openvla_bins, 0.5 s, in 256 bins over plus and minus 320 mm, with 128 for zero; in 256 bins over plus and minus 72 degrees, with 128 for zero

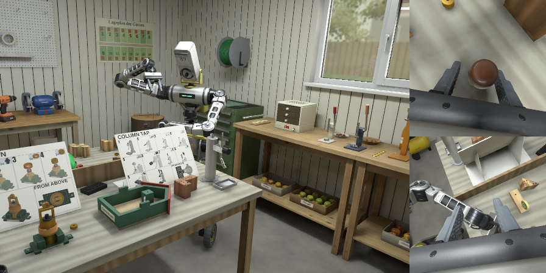R -303 -289 1952, 29 88 -37, -88 9 -48, 52. L -405 72 2070, -67 69 28, 14 -25 96, 58. Base. Camera 672, 4 -96 -26

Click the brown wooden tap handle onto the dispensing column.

128 128 128 128 128 128 121 128 128 128 129 128 128 42 128 128 128
